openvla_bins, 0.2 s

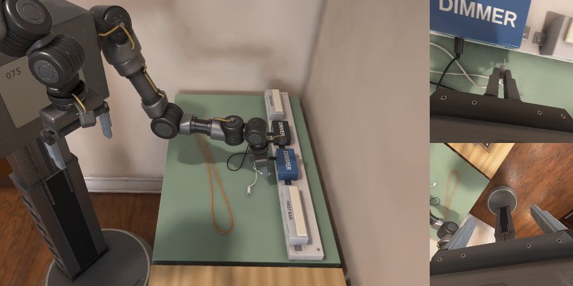R -276 8 794, -2 72 69, -63 53 -57, 110. L 189 108 1412, 24 71 66, -4 69 -72, 11. Base. Camera 1107, 2 -72 -69

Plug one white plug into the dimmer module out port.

128 128 128 128 128 128 255 132 129 129 127 125 126 0 128 128 128
